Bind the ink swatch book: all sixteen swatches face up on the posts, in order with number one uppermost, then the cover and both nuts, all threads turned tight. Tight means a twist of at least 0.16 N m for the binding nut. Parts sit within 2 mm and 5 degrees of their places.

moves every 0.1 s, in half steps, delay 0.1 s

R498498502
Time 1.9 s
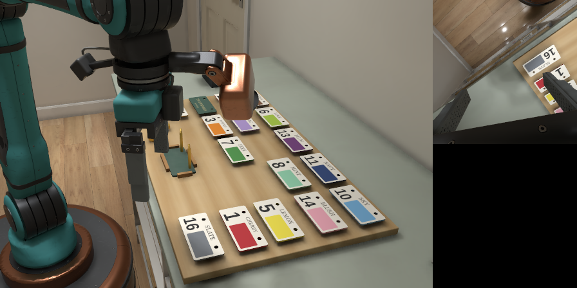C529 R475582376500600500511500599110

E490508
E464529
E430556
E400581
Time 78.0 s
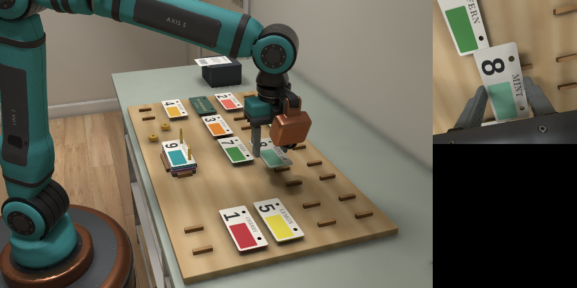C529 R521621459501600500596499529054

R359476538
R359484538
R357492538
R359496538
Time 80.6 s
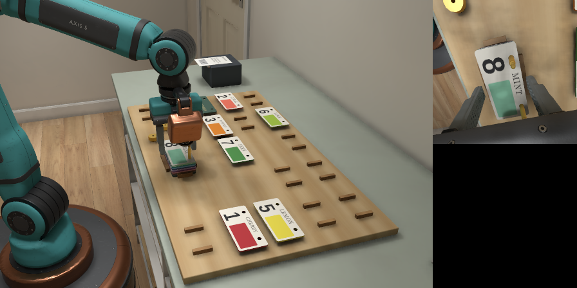C529 R474629472499600500596501529062

hold
hold
R502484501
R508474502
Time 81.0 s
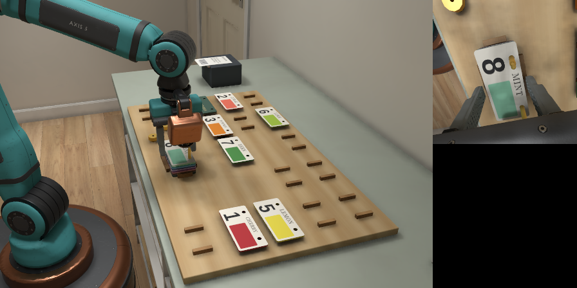C529 R474629472499600500596501529062

R536472511
R569480521
R605490532
R627498537
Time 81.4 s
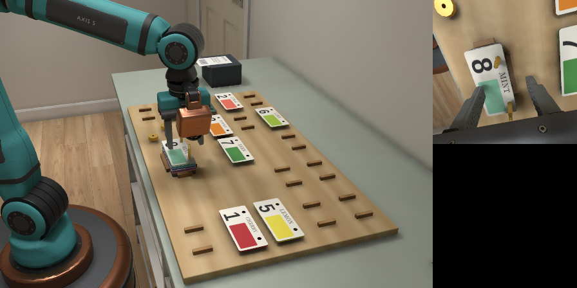C529 R481626473499600500596501529062

R630506540
R623512536501502498500
R596512529
R567510520
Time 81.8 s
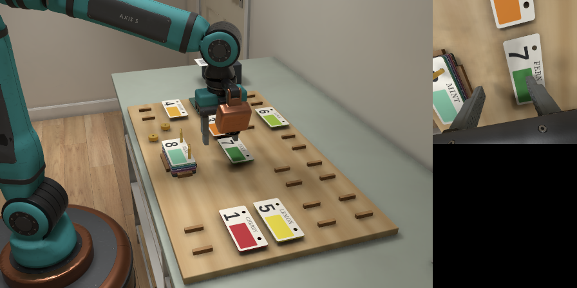C529 R504627480499600500596501529062

R534504510
R515502505
hold
hold
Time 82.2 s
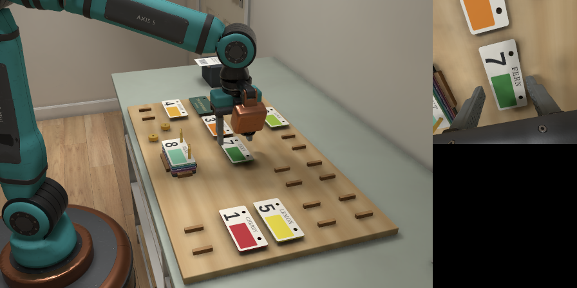C529 R508628481500600500596500529062

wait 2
R498508501
R499518502500498500500
R499528502
R499532502
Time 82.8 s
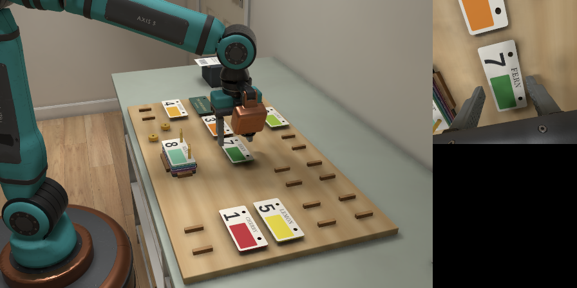C529 R508630481500600500596500529062

R499526502
R499518502
hold
hold
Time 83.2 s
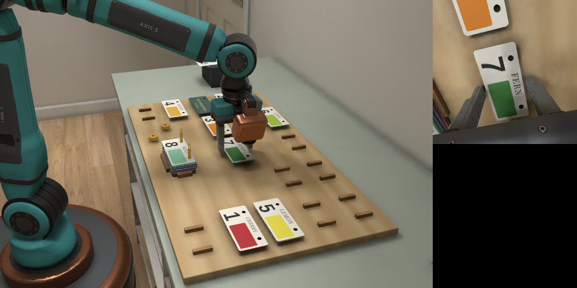C529 R509634482500600500596500530062

hold
R498498499501500498482
hold
hold
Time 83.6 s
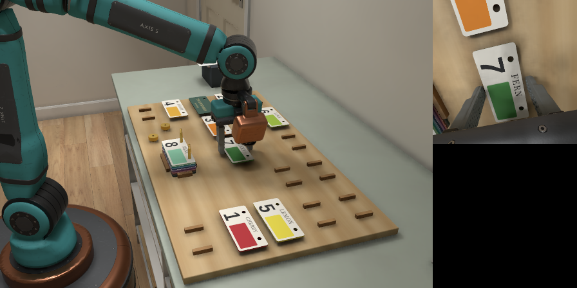C529 R509635482500600500596500530054

hold
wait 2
R497486501
R496472501
R482446497
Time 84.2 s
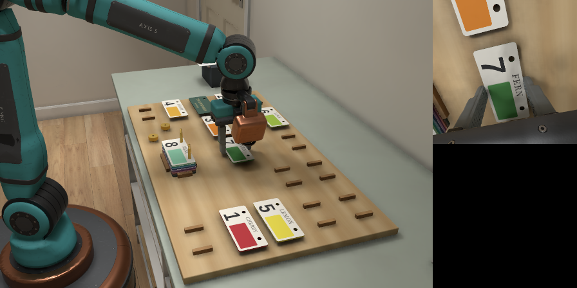C529 R509633482500600500596499529054

R466426489
R435420480
R408426472499500502500
R385446467
